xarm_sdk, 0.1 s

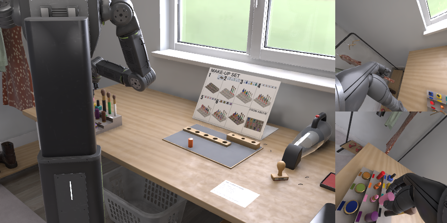R 456 -53 923, -1 0 -100, 95 32 -1, 14, tips 12 26 104, 20 53 105, 5 53 106, -8 36 47, -18 35 43. L 547 32 1350, 0 0 -100, -100 0 0, 81, tips 13 10 103, 18 -89 104, 3 -90 105, -11 -90 102, -24 -88 86. Base. Camera -1330 -223 1511, 92 -12 -36, -13 -99 0
right.set_servo_cartesian([455.6, -53.0, 923.4, -179.2, 0.0, 108.8])
right.set_gripper_position(153)
right.move_thumb(12.4, 25.7, 104.4)
right.move_index(20.0, 52.9, 105.3)
right.move_middle(5.2, 52.7, 105.7)
right.move_ring(-8.1, 35.7, 47.0)
right.move_little(-18.3, 35.2, 42.9)
left.set_servo_cartesian([546.6, 31.6, 1350.4, 179.9, 0.1, -90.0])
left.set_gripper_position(850)
left.move_thumb(12.7, 10.3, 103.3)
left.move_index(17.7, -89.0, 104.3)
left.move_middle(3.3, -89.5, 105.3)
left.move_ring(-10.5, -90.1, 102.1)
left.move_little(-23.6, -87.9, 85.7)
base.move(0.0, 0.0, 0.0)

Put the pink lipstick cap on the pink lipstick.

right.set_servo_cartesian([476.7, -39.9, 890.9, -180.0, -0.3, 112.2])
right.set_gripper_position(2)
right.move_thumb(13.5, 37.2, 101.4)
right.move_index(19.1, 47.9, 103.9)
right.move_middle(5.0, 47.0, 103.5)
right.move_ring(-8.2, 35.7, 47.4)
right.move_little(-17.8, 34.4, 43.7)
left.set_servo_cartesian([546.4, 31.4, 1350.5, 179.8, 0.1, -90.0])
